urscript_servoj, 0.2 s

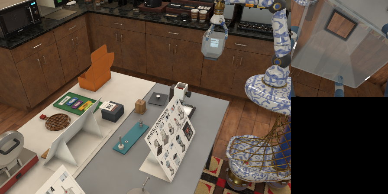R joints 22 15 29 80 -7 87 2, 496 5 1228, 0 1 -100, 100 6 0, 132, tips 0 -72 148, 69 39 147, -61 34 148. Torso joints 584. Base. Camera 142 1676 1924, 38 -71 -59, -89 -46 -2
servoj([0.3915, 0.2547, 0.5030, 1.4038, -0.1147, 1.5170, 0.0420])
rq_move(19)
set_thumb([0.000, -0.072, 0.148])
set_index([0.069, 0.039, 0.147])
set_middle([-0.061, 0.034, 0.148])
set_torso([0.584])
set_base([0.000, 0.000, 0.0000])

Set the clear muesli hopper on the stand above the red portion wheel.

servoj([0.3907, 0.2541, 0.5034, 1.4024, -0.1150, 1.5187, 0.0431])
rq_move(45)
set_thumb([-0.003, -0.041, 0.150])
set_index([0.031, 0.020, 0.152])
set_middle([-0.009, 0.005, 0.141])
set_base([0.002, -0.009, 0.0221])
